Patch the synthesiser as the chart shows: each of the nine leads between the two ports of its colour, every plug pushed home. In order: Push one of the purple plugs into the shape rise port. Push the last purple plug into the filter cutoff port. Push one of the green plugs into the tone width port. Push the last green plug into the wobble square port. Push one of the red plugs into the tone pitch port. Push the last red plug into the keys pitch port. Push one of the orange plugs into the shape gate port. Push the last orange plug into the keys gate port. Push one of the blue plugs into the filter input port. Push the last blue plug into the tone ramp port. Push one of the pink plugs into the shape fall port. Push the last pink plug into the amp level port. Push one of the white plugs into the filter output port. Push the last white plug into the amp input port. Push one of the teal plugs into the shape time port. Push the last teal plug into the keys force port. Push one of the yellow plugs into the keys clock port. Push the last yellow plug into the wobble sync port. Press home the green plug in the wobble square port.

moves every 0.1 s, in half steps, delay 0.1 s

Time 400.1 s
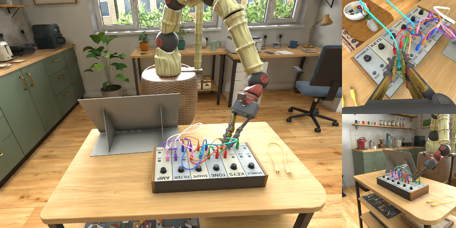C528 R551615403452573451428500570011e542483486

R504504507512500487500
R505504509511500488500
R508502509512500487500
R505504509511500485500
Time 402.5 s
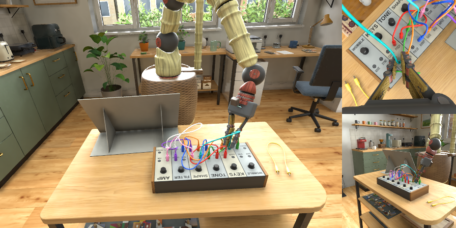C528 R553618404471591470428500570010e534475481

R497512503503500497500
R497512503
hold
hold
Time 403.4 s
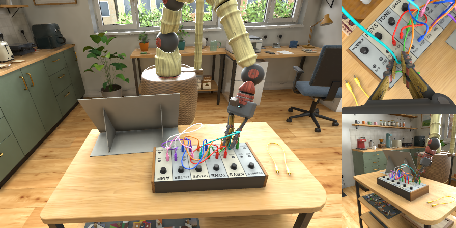C528 R553617404472591471428500570014e533474482

R494496505
R498488507
R505478509
R510468515
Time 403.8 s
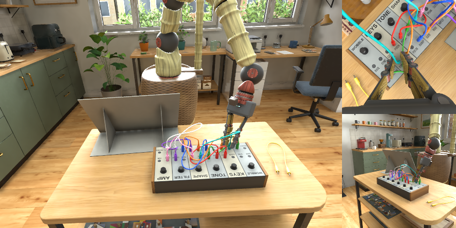C528 R552617405472592471428500570019e533474482

R513464518
R509472514
hold
hold
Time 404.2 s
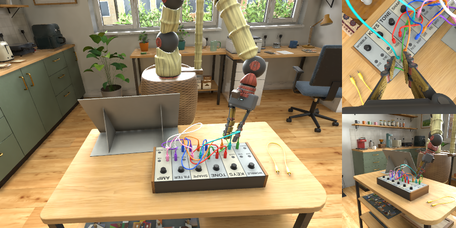C528 R555611408472591471428501570020e533470486

hold
hold
R500492503500500500506
R502478506
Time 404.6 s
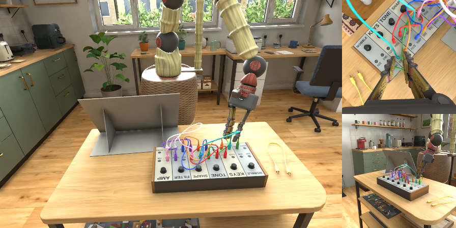C528 R555611407472592471428500570020e533470485

R508460509
R513434515502504499500
R519412516502510499500
R528396505503530497500
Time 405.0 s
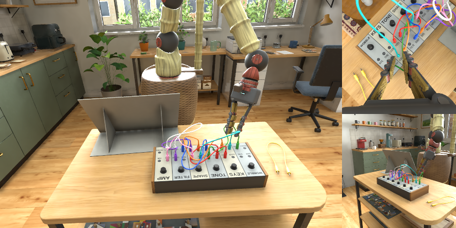C528 R556604409472592472429500570023e532465489

R533392493506550495500
R537396479506568492500
R536406472507578489500
R536424472505586488500
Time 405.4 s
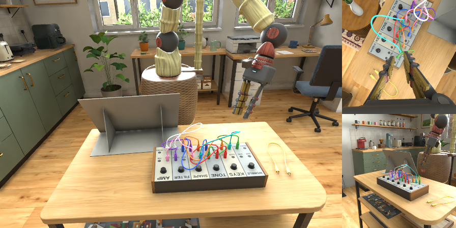C528 R563582408469593483455501589026e532460490

R538442473502588487500
R539462475500588487500
R539476475497588487500
R539490475497588487500
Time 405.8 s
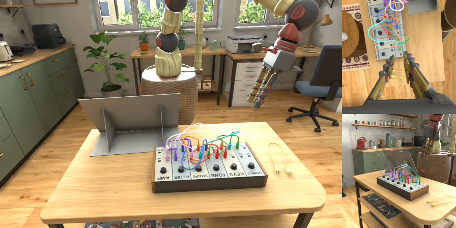C528 R572570402474596504515500599026e534464481

R539500475494588487500
R540514476491588489500
R540528476489588491500
R543552477488586492500
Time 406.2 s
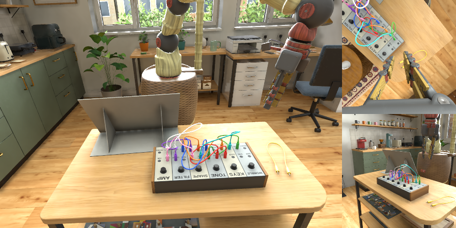C528 R581570396488599512571500570026e535469474

R540574476486584493500
R536596480487574498500
R531604484489564499500
R528610487490554498500
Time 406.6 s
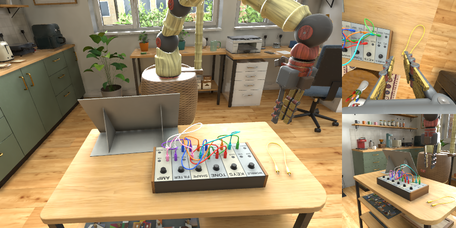C528 R590585391498600508598501519026e538477469

R524610488490548498500
R518606490492542499500
R515598493492534499500
R510574497494520500500
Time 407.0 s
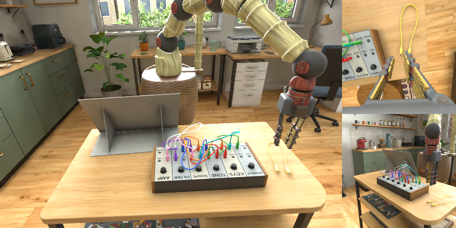C528 R595608388500600503599501483026e543490464

R503550500497510500500
R498522501
hold
hold
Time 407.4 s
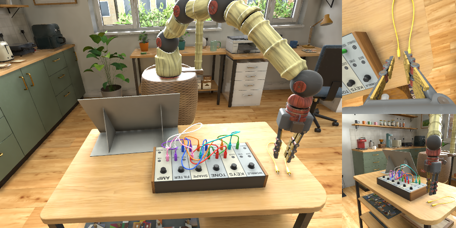C528 R597620387500600502596501473026e546497462

hold
hold
R498498501
R498502504
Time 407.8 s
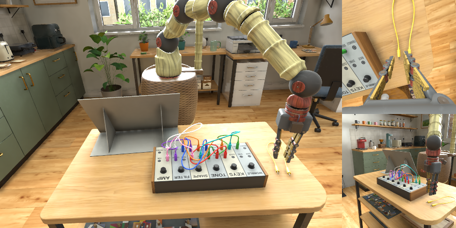C528 R597620387500600501596500473026e546497462

R498512507
R500526513497498500500
R500542516
R500548516
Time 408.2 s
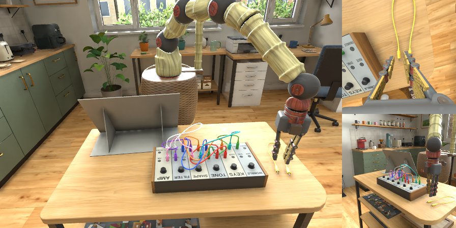C528 R597623388500600501596500474026e546498462

R500548513
R501538507
R498530504
R498516501
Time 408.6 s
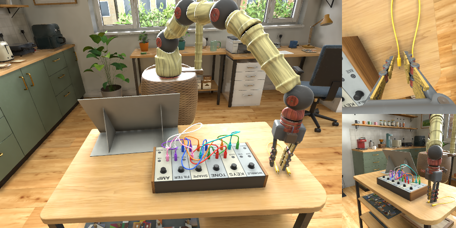C528 R597634390500600500597500474026e548504462

hold
hold
R498502507501500502481
hold
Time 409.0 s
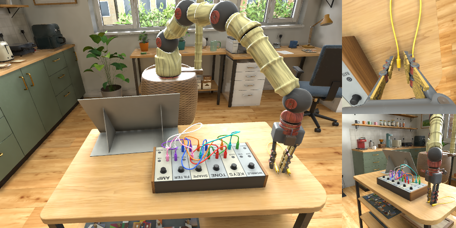C528 R597636390500600500597500474026e548505461

hold
R496502508
hold
hold
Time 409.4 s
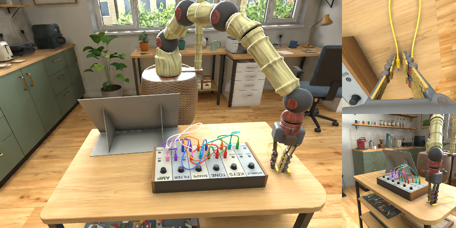C528 R598636390500600499597500474017e549505461

hold
hold
R497500505502500499496
R497500505502500499504
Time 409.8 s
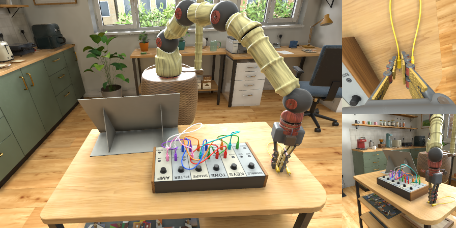C528 R598636391500600500597500474011e549505462

hold
hold
hold
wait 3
R494484505503492500500
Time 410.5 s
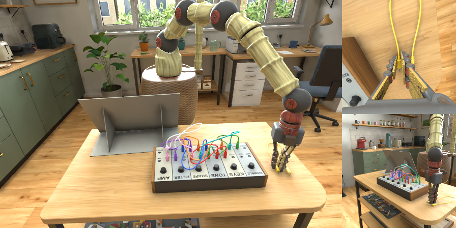C528 R598636391501600500597499474010e548505461

R491464505506484500500
R488434502509474498500
R481414503512466498500
R470406505520452499500
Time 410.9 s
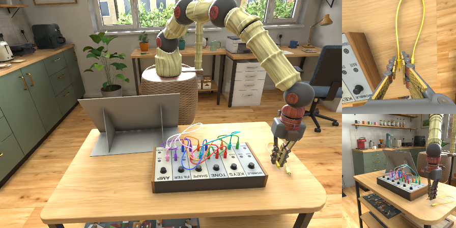C528 R596628391501600504599500488011e547501462

R460412508528438502500
R451430510536430506500
R447446508539426512500
R445456510538424517500
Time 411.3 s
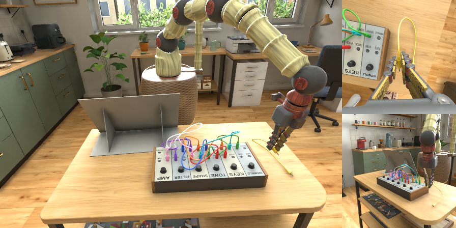C528 R587612392492597523595500532010e543497459

R448456507534424521500
R450460506532428528500
R450468506528432534500
R450480503527436538500
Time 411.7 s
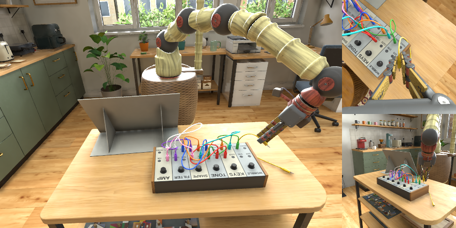C528 R577604393462586533565500576010e548507454

R450488500524438540500
R449496499519444544500
R450502500514448548500
R450510503509450548500
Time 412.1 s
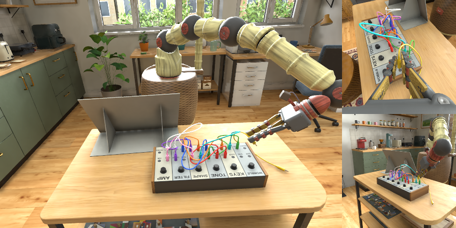C528 R567603392428566522529499596010e557518456

R449518504506454545500
R447524503501466533500
R447530503500478521500
R454526502
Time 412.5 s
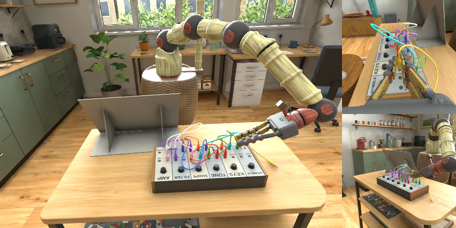C528 R557608392409542501501500600010e562522460

R466522503
R480510501500500500500
hold
hold
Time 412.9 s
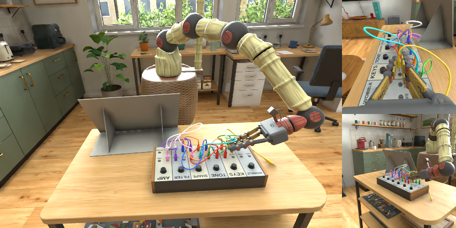C528 R551612392408540499499500600010e560523460

hold
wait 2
R495496504
hold
R495496504
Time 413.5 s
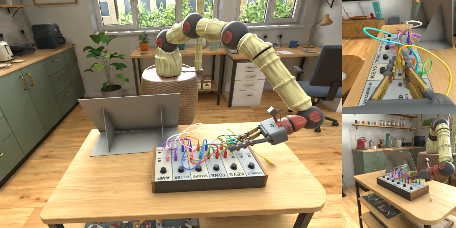C528 R551612392408540499499500600010e560523460

hold
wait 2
R500504503
R500512503
R498516501
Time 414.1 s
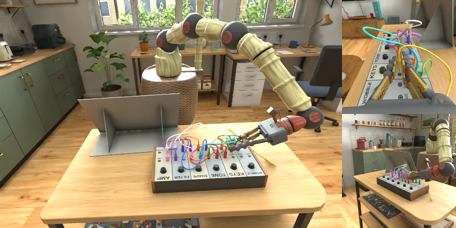C528 R551613393408540499499500600010e560523460

R497512503
R497504503
hold
hold
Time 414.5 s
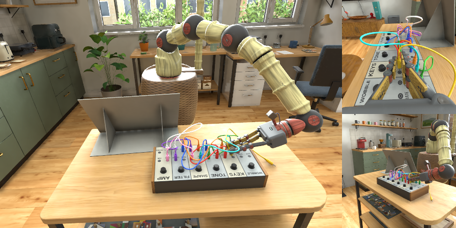C528 R551616392408540499499500600010e560525460

hold
hold
hold
hold
hold
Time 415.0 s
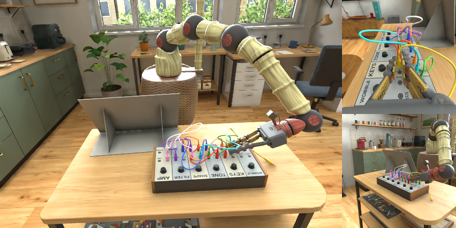C528 R551616392408540499499500600010e561526459

hold
R497500503
R500502503
R500504503
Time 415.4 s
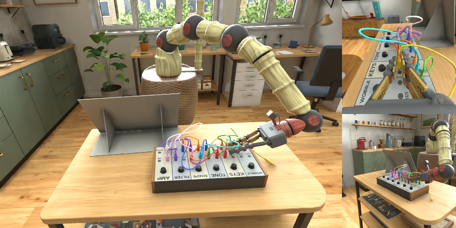C528 R551616392408540499499500600010e561526459

R500506503
R503506503500498494500
R505506503501498489500
R505506503500500479500
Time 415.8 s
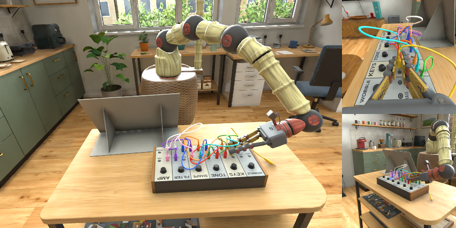C528 R552616392409541499498500600011e561526459

R505506503501500470500
R503504503500500466500
R501498502499502464500
R504496502499502464500
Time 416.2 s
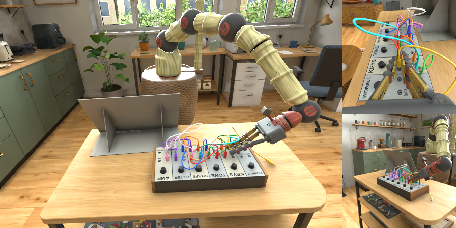C528 R552616393418557499498500600011e557515460

R506496500500500466500
R504498502501500467500
R504498502499500467500
R503498503500500466500
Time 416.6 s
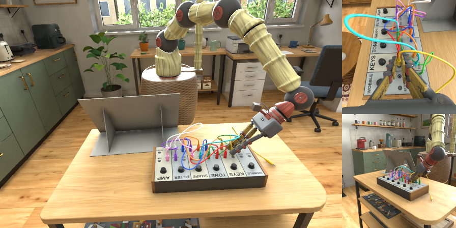C528 R553616392433575499498499600011e551502461

R500496503500500466500
R500496503500500466500
R500496503500500469500
R500496503500500479500
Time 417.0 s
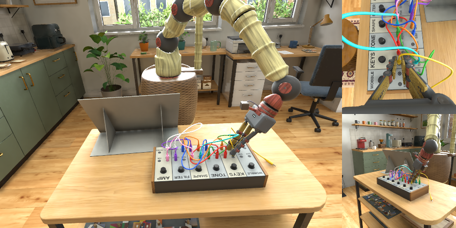C528 R552616392450586499498500600011e543490463

hold
hold
hold
hold
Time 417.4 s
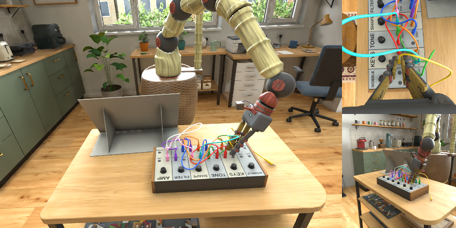C528 R552616392457590499498500600011e540487463

R503498503500500500490
R505502503501500510500
R508508504500500518500
R504514505
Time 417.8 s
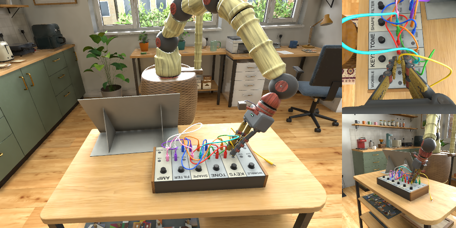C528 R553616392452588500498500600011e541489463

R501516504500500506500
R498514504
R498516504500500500500
R498518504500500500500
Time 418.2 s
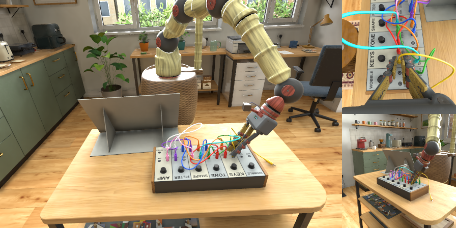C528 R553618392447585499499500600010e545493462

R498514504500500503500
R498516504500500503500
R498518504
hold
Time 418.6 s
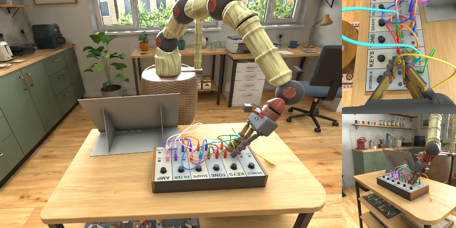C528 R553619392445584499499500600010e546495462

R498518504500498500500
hold
hold
R497518505500500497500
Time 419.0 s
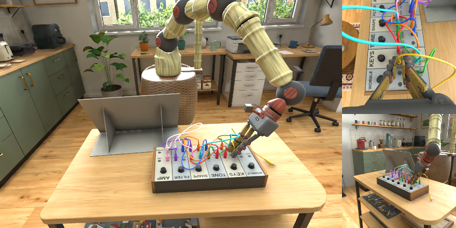C528 R553619392444583499498500600010e546496461

R495512504500500497515
R494500505
R492496506
R492494506
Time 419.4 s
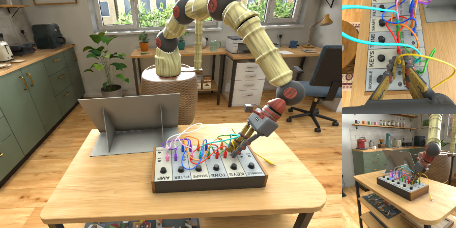C528 R553619392445583499498500600010e546495462

hold
hold
R500488503
R505482503
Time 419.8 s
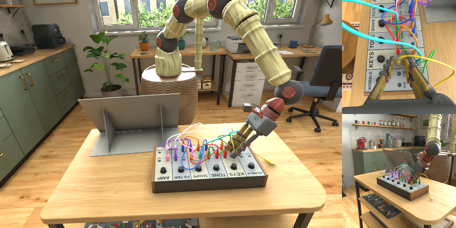C528 R553618393445584499498500600026e545494462

R511470504
R515460503
R514462501
hold
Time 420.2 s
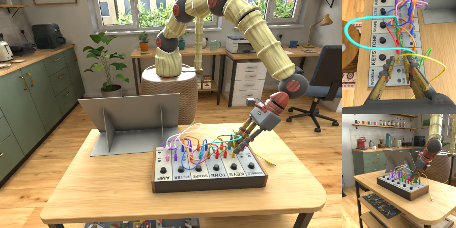C528 R556612393445584499498500600026e546491464

hold
hold
hold
hold
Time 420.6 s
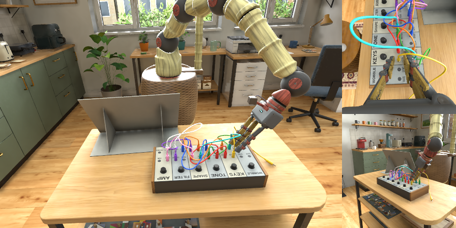C528 R556611393445584499498500600026e546490464

R500494503
hold
hold
hold
R503482503
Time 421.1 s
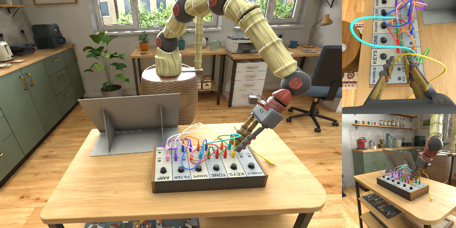C528 R556611393445584499498500600026e546490464

R510464502
R523438499500502497500
R534424497500508494500
R557430486497524481500
